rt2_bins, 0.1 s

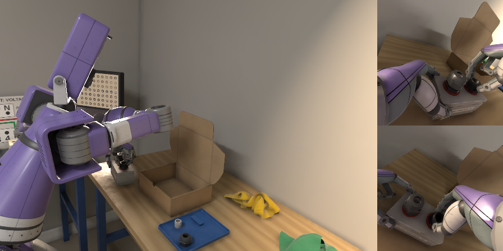R 347 81 92, 0 0 -100, 97 -23 0, 25, tips 16 26 124, 24 66 125, 7 66 125, -10 41 64. L 365 168 45, -17 -82 -54, -98 21 0, 70, tips 15 -5 124, 24 -90 125, 7 -89 125, -10 -43 55. Base. Camera -155 -968 626, 61 74 -29, 78 -62 6

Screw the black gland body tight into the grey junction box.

0 128 128 128 128 128 89 229 128 129 127 128 128 128 127 127 127 128 128 126 128 128 128 128 128 128 107 128 128 128 128 128 128 128 128 128 128 128 128 128 128 128
